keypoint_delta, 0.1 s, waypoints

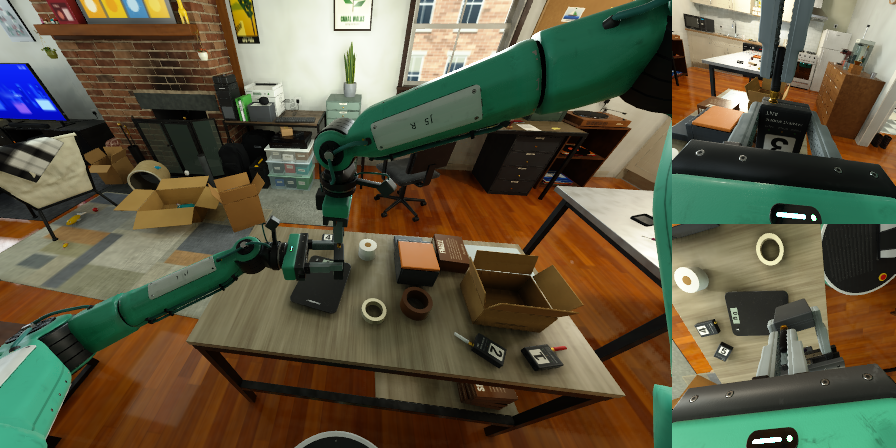R 7 349 374, 1 100 0, -15 1 -99, 9. L 4 404 360, 100 0 -1, -1 0 -100, 54. Base. Head 0 40. Camera 709, 0 65 76, 100 0 0

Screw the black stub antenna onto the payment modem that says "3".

R500499500502500496499500505 L500499500499501508500501488 B500500500 E501500
